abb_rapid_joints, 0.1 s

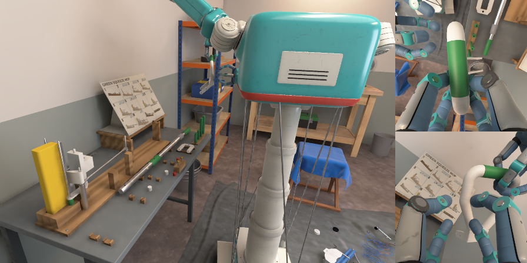R joints 66 2 -87 91 128 25 33, 306 284 424, 15 99 5, 98 -14 -13, 37, tips 0 -25 124, 25 0 123, 0 25 123, -26 0 123. L joints -43 134 46 117 122 -68 -6, 365 337 481, 0 -3 -100, -68 73 -3, 0, tips 0 6 120, 5 0 119, 0 -5 120, -6 0 119. Torso joints 643. Base. Camera -920 295 584, 93 7 -37, 9 -99 4
T_ROB_R: MoveAbsJ [66.2,1.8,-87.4,90.7,128.1,24.8,32.9], vmax, fine, tool0;
T_ROB_R: g_MoveTo 36.9;
T_ROB_R: Set_thumb [0.0,-25.2,123.5];
T_ROB_R: Set_index [25.2,0.0,122.9];
T_ROB_R: Set_middle [0.0,25.1,123.0];
T_ROB_R: Set_ring [-25.5,0.0,123.0];
T_ROB_L: MoveAbsJ [-43.0,134.2,46.0,116.9,121.5,-67.5,-5.9], vmax, fine, tool0;
T_ROB_L: g_MoveTo 0.0;
T_ROB_L: Set_thumb [0.0,5.7,120.3];
T_ROB_L: Set_index [5.4,0.0,119.2];
T_ROB_L: Set_middle [0.0,-5.4,120.2];
T_ROB_L: Set_ring [-5.7,0.0,119.2];
Set_torso [642.9];
Set_base [0.0,0.0,0.0];

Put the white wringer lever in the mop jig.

T_ROB_R: MoveAbsJ [68.3,1.3,-86.8,90.4,132.7,23.9,34.3], vmax, fine, tool0;
T_ROB_R: g_MoveTo 37.3;
T_ROB_R: Set_thumb [0.0,-25.4,123.6];
T_ROB_R: Set_index [25.6,0.0,123.0];
T_ROB_R: Set_middle [0.0,25.4,123.0];
T_ROB_R: Set_ring [-25.3,0.0,123.1];
T_ROB_L: Set_thumb [0.0,-11.8,107.2];
T_ROB_L: Set_index [-19.3,0.0,99.3];
T_ROB_L: Set_middle [0.0,21.3,98.1];
T_ROB_L: Set_ring [17.9,0.0,99.4];
Set_base [0.0,-0.2,0.0];
